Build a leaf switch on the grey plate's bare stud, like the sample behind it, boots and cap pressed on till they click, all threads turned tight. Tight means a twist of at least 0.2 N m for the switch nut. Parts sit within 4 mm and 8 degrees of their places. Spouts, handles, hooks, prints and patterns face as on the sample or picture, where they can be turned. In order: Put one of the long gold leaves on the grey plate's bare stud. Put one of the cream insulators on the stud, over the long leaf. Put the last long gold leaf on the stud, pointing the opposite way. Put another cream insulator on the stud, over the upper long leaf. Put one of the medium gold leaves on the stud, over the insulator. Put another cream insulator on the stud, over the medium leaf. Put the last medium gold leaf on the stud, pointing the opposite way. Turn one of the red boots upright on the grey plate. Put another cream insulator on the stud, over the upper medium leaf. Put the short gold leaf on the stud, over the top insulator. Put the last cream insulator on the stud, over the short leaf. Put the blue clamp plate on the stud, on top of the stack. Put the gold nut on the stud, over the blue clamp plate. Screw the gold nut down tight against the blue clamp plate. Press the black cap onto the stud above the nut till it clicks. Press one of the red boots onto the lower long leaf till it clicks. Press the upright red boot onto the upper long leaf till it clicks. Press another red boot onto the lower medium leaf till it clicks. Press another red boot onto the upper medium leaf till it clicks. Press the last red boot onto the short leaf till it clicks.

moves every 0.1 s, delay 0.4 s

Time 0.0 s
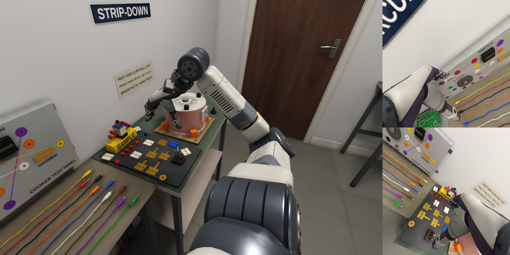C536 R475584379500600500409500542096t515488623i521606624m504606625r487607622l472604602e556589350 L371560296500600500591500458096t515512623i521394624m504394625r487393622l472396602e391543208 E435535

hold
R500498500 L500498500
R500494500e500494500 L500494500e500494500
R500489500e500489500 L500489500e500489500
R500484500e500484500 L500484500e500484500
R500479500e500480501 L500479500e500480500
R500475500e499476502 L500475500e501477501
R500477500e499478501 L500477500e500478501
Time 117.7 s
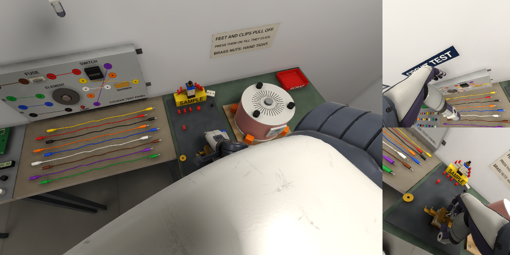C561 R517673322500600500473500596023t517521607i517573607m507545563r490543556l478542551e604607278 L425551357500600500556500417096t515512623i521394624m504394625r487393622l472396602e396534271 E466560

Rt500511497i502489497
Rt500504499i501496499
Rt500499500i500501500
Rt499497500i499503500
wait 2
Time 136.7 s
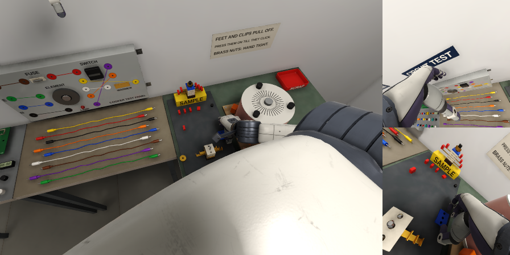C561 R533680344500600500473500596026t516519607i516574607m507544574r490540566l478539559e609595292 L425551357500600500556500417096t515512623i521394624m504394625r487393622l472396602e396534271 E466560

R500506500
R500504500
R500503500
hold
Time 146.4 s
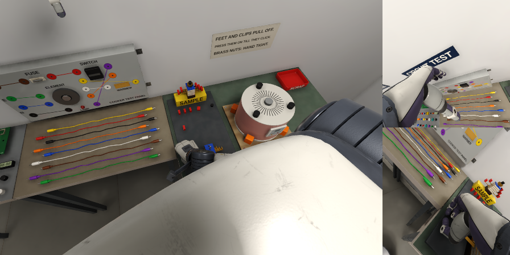C561 R490684317499600500450500586004t517533606i518561608m506543574r490541566l479539559e584621284 L425551357500600500556500417096t515512623i521394624m504394625r487393622l472396602e396534271 E466560

hold
R500498500t501501500i500499500
R500493500
R500488500t500501500
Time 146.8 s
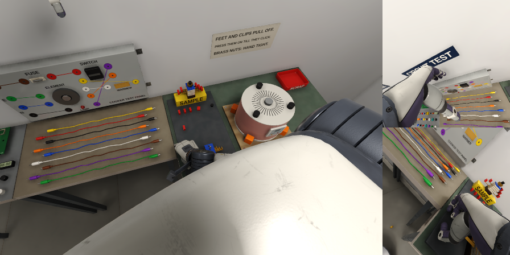C561 R490684317499600500450500586018t517524607i517570608m506543574r490541566l479539559e584621284 L425551357500600500556500417096t515512623i521394624m504394625r487393622l472396602e396534271 E466560

R500486500
R500488500
R500494500
R500498500
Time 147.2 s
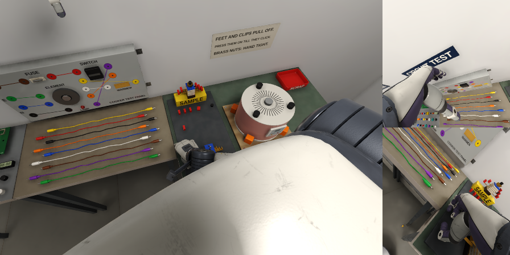C561 R490681317499600500450500586017t517524607i517570608m506543574r490541566l479539559e585621284 L425551357500600500556500417096t515512623i521394624m504394625r487393622l472396602e396534271 E466560

hold
hold
R500500499
hold
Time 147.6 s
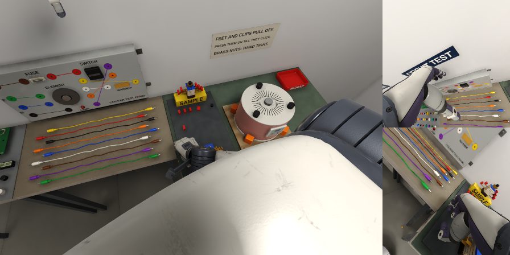C561 R490678317499600500450500586017t517525607i517569608m506543574r490541566l479539559e585621285 L425551357500600500556500417096t515512623i521394624m504394625r487393622l472396602e396534271 E466560

R499500499500500499500
hold
hold
hold
R500493500
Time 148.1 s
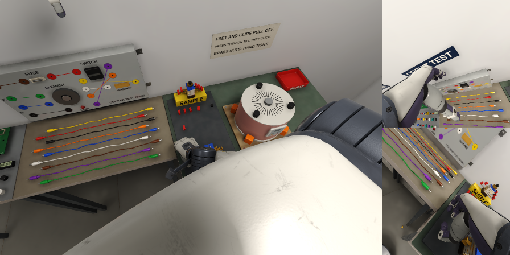C561 R490678316499600500450500586017t517525607i517569608m506543574r490541566l479539559e585621285 L425551357500600500556500417096t515512623i521394624m504394625r487393622l472396602e396534271 E466560

R500484500
R500471501500503500500
R501460501500508500500e496502501
R500455500500514500500e488508496
